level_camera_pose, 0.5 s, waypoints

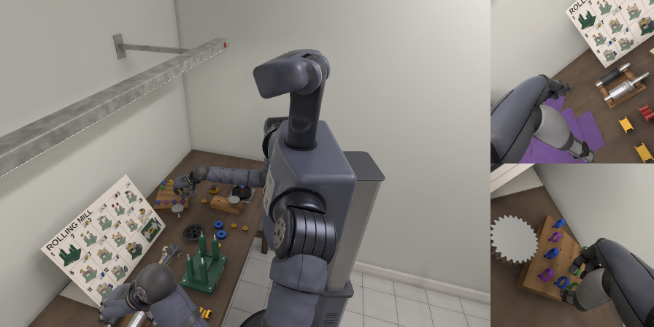R -306 916 1116, -6 93 35, -98 -12 13, 16, tips 14 25 124, 16 69 125, 7 43 74, -10 40 66, -21 39 59. L -266 692 382, 0 100 0, 96 0 -30, 96, tips 15 12 123, 21 -106 124, 4 -106 125, -13 -107 122, -28 -104 102. Base. Camera 981, 0 55 84, 100 -1 0
R424729529494593535402488513016t500500500i500500500m500500500r500500500l500500500 L434673345500600500596500470096t500500500i500500500m500500500r500500500l500500500 B500500500

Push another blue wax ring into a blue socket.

R423734531493593535402488513015t501502500i500498500l500500499
